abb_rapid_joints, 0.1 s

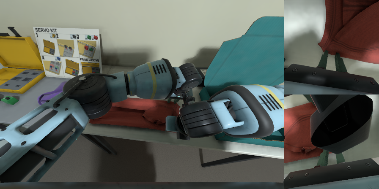R joints 123 39 -98 139 66 -91 108, 393 -143 19, 29 -4 -96, -12 -99 1, 22. L joints 119 -15 -90 63 71 -84 -109, 542 -161 18, 24 -2 -97, 13 99 1, 23. Torso joints 277. Base. Head 0 49. Camera 230 0 425, 66 0 -75, 0 -100 0
T_ROB_R: MoveAbsJ [122.8,39.3,-98.0,139.5,65.8,-90.9,108.3], vmax, fine, tool0;
T_ROB_R: g_MoveTo 21.9;
T_ROB_L: MoveAbsJ [119.2,-15.0,-90.3,62.5,71.0,-84.2,-108.9], vmax, fine, tool0;
T_ROB_L: g_MoveTo 23.1;
Set_torso [277.4];
Set_base [0.0,0.0,0.0];
Set_head [0.0,48.7];

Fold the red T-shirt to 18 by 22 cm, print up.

T_ROB_R: MoveAbsJ [122.4,38.9,-98.3,139.1,65.4,-90.8,108.4], vmax, fine, tool0;
T_ROB_R: g_MoveTo 16.9;
T_ROB_L: MoveAbsJ [118.9,-14.6,-90.5,62.9,70.9,-84.1,-108.9], vmax, fine, tool0;
T_ROB_L: g_MoveTo 18.1;
